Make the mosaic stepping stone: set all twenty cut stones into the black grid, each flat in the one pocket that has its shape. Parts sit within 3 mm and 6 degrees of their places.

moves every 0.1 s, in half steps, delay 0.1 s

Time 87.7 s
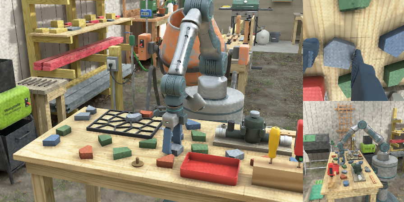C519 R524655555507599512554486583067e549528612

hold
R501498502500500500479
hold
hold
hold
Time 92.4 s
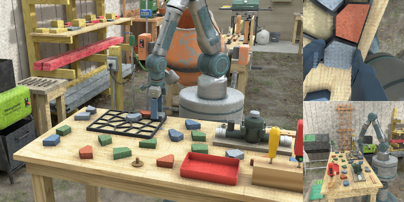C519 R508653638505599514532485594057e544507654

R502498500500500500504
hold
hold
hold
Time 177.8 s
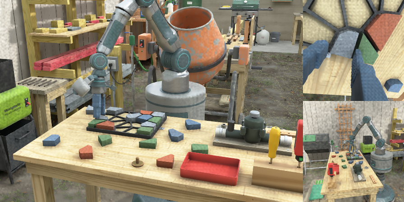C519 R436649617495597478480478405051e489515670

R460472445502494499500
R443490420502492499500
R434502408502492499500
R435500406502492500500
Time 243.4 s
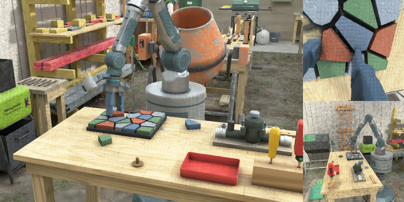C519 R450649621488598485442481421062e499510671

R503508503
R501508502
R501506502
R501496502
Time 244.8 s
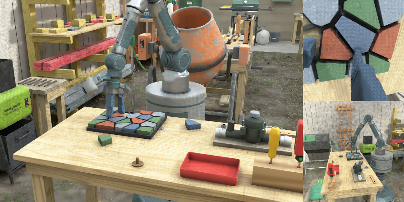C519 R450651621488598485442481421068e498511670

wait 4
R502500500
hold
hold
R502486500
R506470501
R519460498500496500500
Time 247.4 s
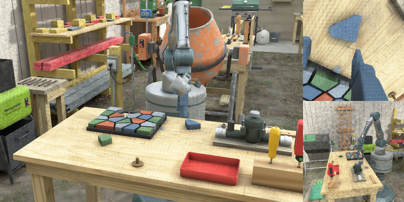C519 R534644603500598480508481402078e534503671

R547508493501488496500
R519504497
R506500499
hold
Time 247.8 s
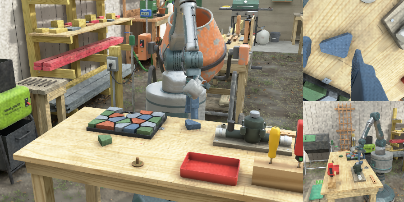C519 R546646601503598481517481403078e538505668

R500498502498500500500
R500498502
hold
hold
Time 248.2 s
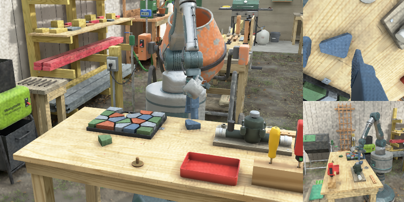C519 R546646601503598480517480404078e538505668

hold
R498498501
hold
R497498503
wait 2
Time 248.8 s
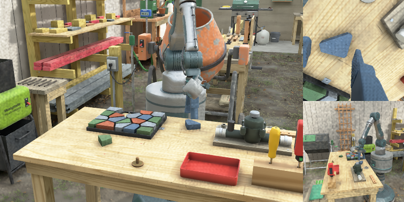C519 R546646601503598480517480404078e537505668

hold
R500514502
R499528504
R499532504
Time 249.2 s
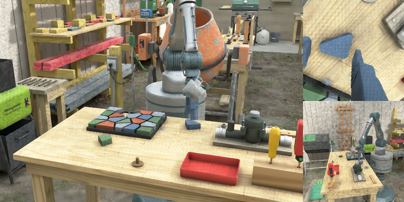C519 R546647601503598480517480404078e537505667

R499526504
R499518504
R501510504
R501504504
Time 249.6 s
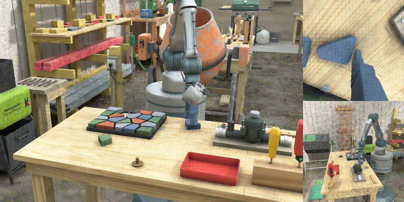C519 R546654601503598480517480404078e538508661

R499500504
hold
hold
R500498502
R500498502500500500479
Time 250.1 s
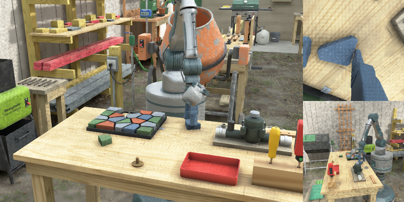C519 R546654602503598480517480404078e538508661

hold
hold
hold
hold
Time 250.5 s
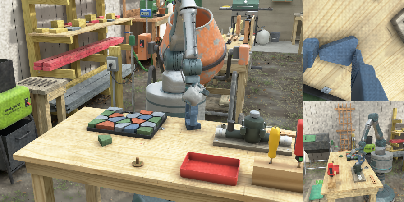C519 R546654602503598481517480404067e538508661

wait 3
R500480502
R497460503
R481448510500504500500
R461446517500510500500
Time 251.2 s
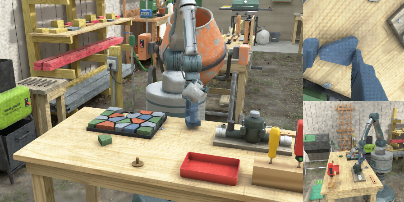C519 R545649602503598480517480403067e538506664

R425452529500520500500
R393462540500530500500
R376478546500534500500
R373492549501534502500
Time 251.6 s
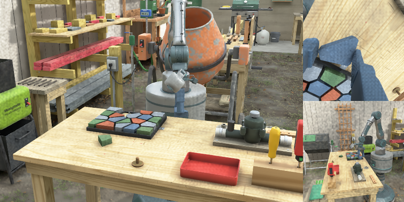C519 R528640609501598480501480402067e532502677

R373498549501534502500
R373500549501534502500
R372498551501536504500
R372498553501536504500
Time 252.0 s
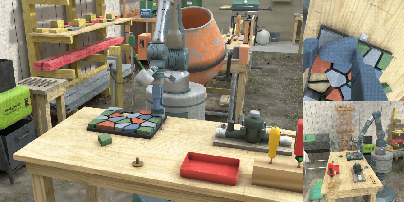C519 R505640617498598480480480404067e525500683

R372498553501534502500
R374500554503534503500
R380504551503534503500
R392508548501530502500
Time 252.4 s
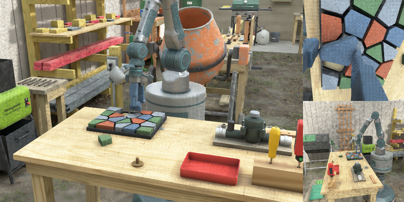C519 R475640629492598482454480413067e518501685

R422512534501522502500
R454514522501514502500
R479518509
R495522503
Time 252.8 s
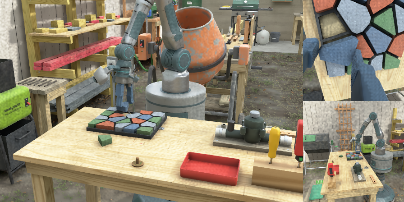C519 R461643635489598484443480421067e510503683

R501522502
R501516502
R501506502
hold
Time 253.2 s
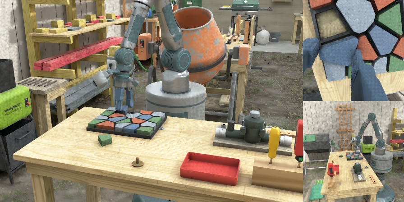C519 R460648635488598484442480421067e506505680

hold
R502496500
hold
R502498500
R504500501
R504504501
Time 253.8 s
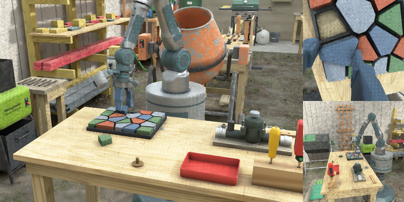C519 R460648635488598484442480421067e506505680

R503504503
R501506502
R501506502
R501506502
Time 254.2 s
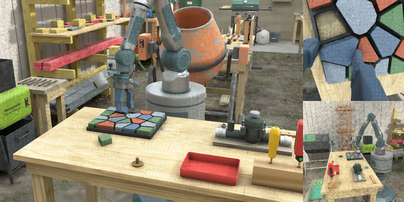C519 R460650635488598484442480421067e505505679

R503506503
hold
R502500500
hold
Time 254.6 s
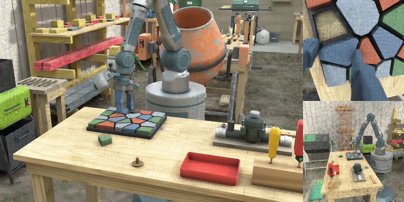C519 R460652635488598484442480421067e504506678

hold
R501500502500500500510
R501500502500500500505
hold
hold
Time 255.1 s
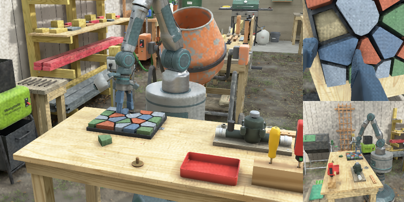C519 R460652635488598484442480421075e503506677

hold
hold
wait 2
R501484502
R500468498
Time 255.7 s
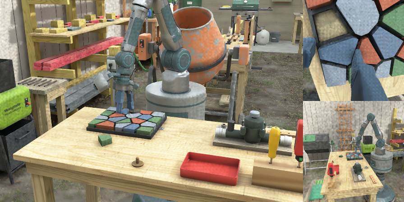C519 R460651635489598484442480421072e503506677

R500458484500494500500
R495458460500488500500
R488472421500478500500
R482490389500468500500
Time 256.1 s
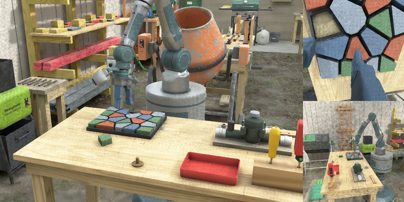C519 R459644629489598484447480417072e507504680

R480500372500464500500
R480500370498464500500
R482498370498464500500
R482498370498462500500
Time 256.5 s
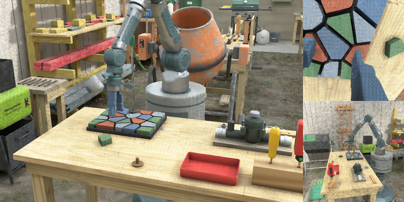C519 R455644602494598483470482406072e501510667

R482498370498462500500
R482498372496464499500
R482502378496466501500
R483504391496468501500
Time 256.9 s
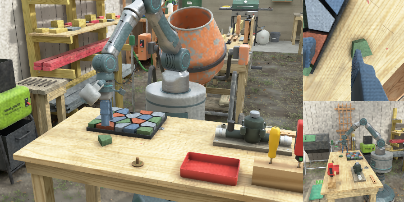C519 R450644575500598482496482402072e495521651

R488506423498476500500
R492504455498486500500
R498502483
R501498496
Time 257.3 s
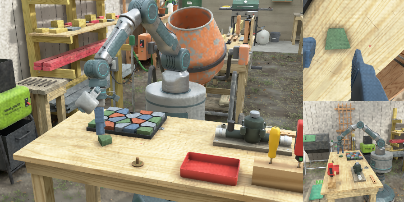C519 R448646560503598482511482402072e491532640

R502496500
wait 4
R503496503
hold
R504496501
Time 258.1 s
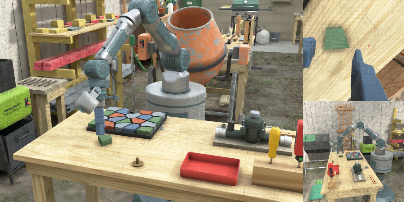C519 R448646560503598481511481402072e491532640

hold
hold
R503514503
R503528505
R503534505
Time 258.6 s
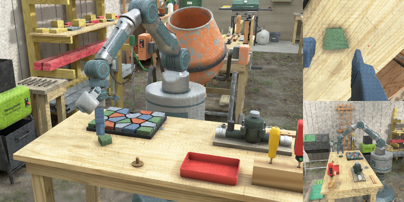C519 R448647560502598481511481402072e491533640

R501526502
R501518502
R501510502
R501504504
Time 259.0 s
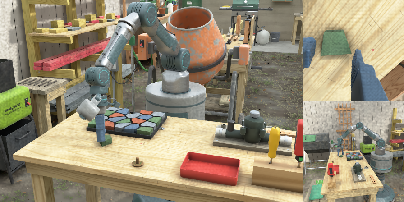C519 R448653560503598481511481402072e490535638

hold
R501498502
R501498502500500500477
hold
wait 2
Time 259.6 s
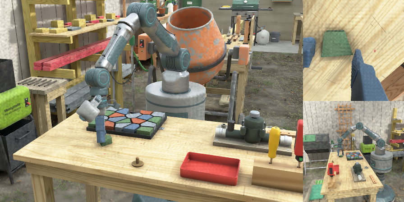C519 R448654561503598481511481402072e490536638

hold
hold
hold
hold
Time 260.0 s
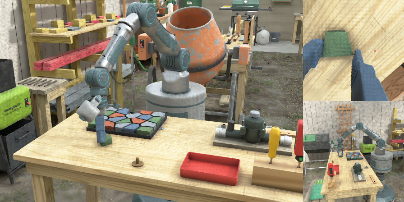C519 R448654561503598481511481402059e490536638

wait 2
R503478503
R503458505
R508444518500504502500
R515446541500508500500
